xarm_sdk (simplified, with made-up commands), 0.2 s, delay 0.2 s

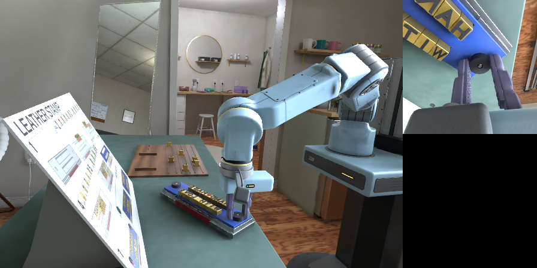R 653 313 38, 0 -1 -100, -100 4 0, 23. Base. Camera 845 767 312, -24 -95 -21, -97 24 4
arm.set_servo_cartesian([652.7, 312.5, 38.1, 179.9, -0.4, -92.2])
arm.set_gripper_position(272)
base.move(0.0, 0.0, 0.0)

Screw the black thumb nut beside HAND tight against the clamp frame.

arm.set_servo_cartesian([647.1, 304.4, 38.1, 180.4, -0.3, -145.9])
arm.set_gripper_position(1)
